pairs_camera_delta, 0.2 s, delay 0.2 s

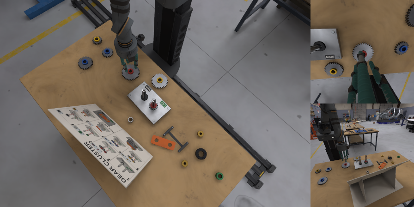R -136 -202 976, -3 33 94, -99 -11 1, 46. Base. Camera 953, 3 -33 -94

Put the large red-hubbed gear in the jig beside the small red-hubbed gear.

position x=-4 y=+1 z=+23 rotation rx=+0.0 ry=-0.1 rz=+0.1 | base forward=+0 left=+0 turn_left=+0.0
